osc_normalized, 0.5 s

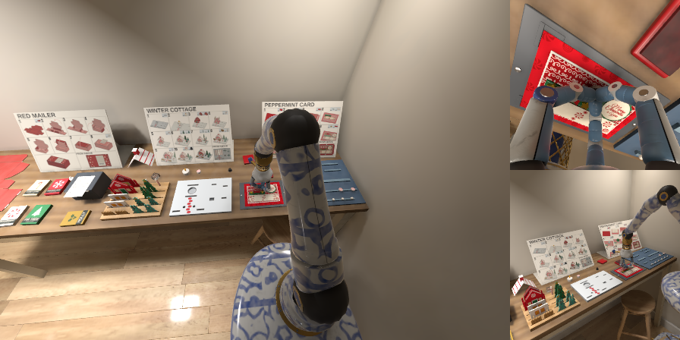R 514 69 20, 0 0 -100, 4 -100 0, 0, tips 0 -7 134, 7 4 134, -6 4 134. Base. Head -5 49. Camera 18 144 727, 65 -6 -76, -9 -100 0

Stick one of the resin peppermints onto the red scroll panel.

[-0.001, 0.000, -0.051, 0.000, 0.000, 0.000, 1.00, 0.000, 0.045, -0.031, -0.057, -0.027, -0.047, 0.048, -0.028, -0.050, 0.000, 0.000, 0.000, 0.000, 0.000]
